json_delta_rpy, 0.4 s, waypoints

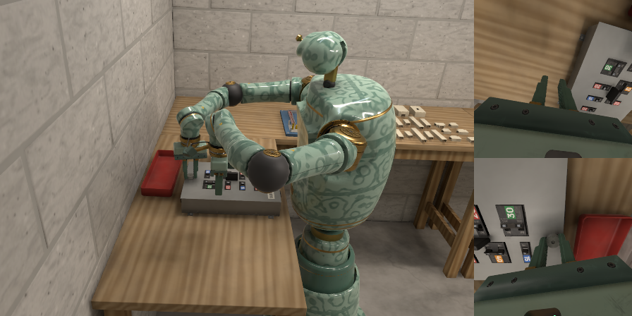R 518 -9 937, 1 0 -100, 98 22 1, 23. L 410 192 1012, 0 0 -100, 0 -100 0, 22. Base. Camera 380 1212 1661, -2 -88 -47, -100 0 4

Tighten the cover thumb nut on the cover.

{"right": {"position": {"x": -1.2, "y": -2.2, "z": -1.6}, "rotation": {"roll": -0.2, "pitch": 0.6, "yaw": -43.2}, "grip": 0.00}, "left": {"position": {"x": -0.3, "y": -0.6, "z": 0.1}, "rotation": {"roll": 0.1, "pitch": 0.0, "yaw": 0.0}}, "base": {"forward": -0.1, "left": -0.2, "turn_left": 0.0}}
